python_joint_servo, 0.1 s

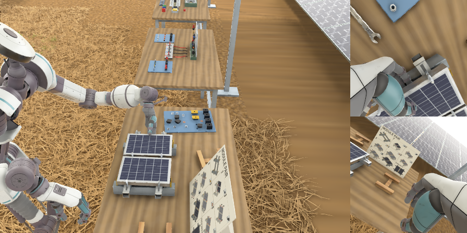R joints 97 113 -74 132 82 -55 24, 444 -534 287, 1 0 -100, 100 0 1, 40, tips 21 28 153, 33 89 154, 9 89 155. L joints 44 39 -18 101 83 -92 120, 657 177 102, -1 -98 -21, 0 -21 98, 40, tips 21 -28 153, 33 -89 155, 9 -88 155. Torso joints 504. Base. Camera 796 -1279 1232, 0 83 -56, 100 2 2
right.servo_j([1.697, 1.978, -1.299, 2.298, 1.435, -0.956, 0.415])
right.gripper.move(0.040)
right.move_thumb(0.021, 0.028, 0.153)
right.move_index(0.033, 0.089, 0.154)
right.move_middle(0.009, 0.089, 0.155)
left.servo_j([0.770, 0.682, -0.310, 1.766, 1.452, -1.612, 2.086])
left.gripper.move(0.040)
left.move_thumb(0.021, -0.028, 0.153)
left.move_index(0.033, -0.089, 0.155)
left.move_middle(0.009, -0.088, 0.155)
torso.move(0.504)
base.move(0.000, 0.000, 0.000)

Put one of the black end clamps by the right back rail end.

right.servo_j([1.698, 1.979, -1.299, 2.299, 1.435, -0.956, 0.415])
right.gripper.move(0.041)
left.servo_j([0.766, 0.693, -0.301, 1.758, 1.462, -1.615, 2.072])
